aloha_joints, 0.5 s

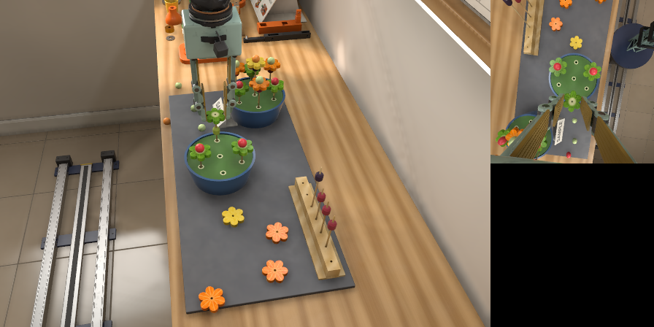R joints -40 38 103 -1 39 -49, 609 490 983, -1 -2 -100, -100 0 1, 45. Torso joints 153. Camera 534 -356 1648, 12 69 -71, 99 -17 1
[-0.706, 0.670, 1.805, -0.013, 0.685, -0.856, 0.25, 0.153]

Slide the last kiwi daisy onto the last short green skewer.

[-0.703, 0.673, 1.819, -0.001, 0.653, -0.871, 0.25, 0.153]
